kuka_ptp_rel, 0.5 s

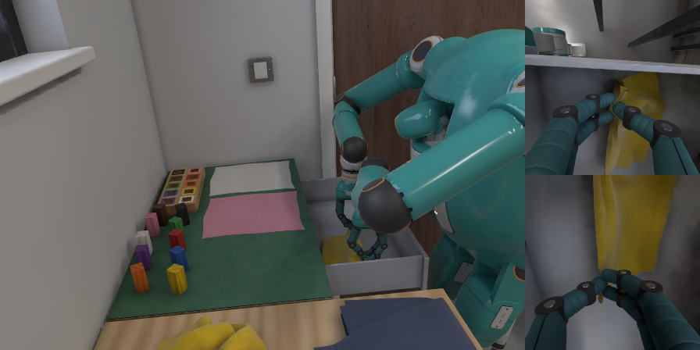R joints 47 52 -72 128 46 -86 85, 280 -159 749, 8 -1 -100, 100 0 8, 0, tips 0 -17 143, 12 -5 144, -12 -7 143. L joints 72 26 -92 114 -125 81 108, 271 4 750, 7 0 -100, 100 0 7, 0, tips 0 9 143, 12 -5 146, -12 -5 144. Torso joints 483. Base. Camera 522 912 1415, 0 -91 -41, -99 5 -10

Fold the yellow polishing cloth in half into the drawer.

R: PTP_REL {A1 -3.71, A2 -1.06, A3 -4.58, A4 0.27, A5 -6.39, A6 1.49, A7 2.82}
L: PTP_REL {A1 -3.35, A2 -2.59, A3 -4.24, A4 0.03, A5 -5.00, A6 -0.52, A7 4.01}
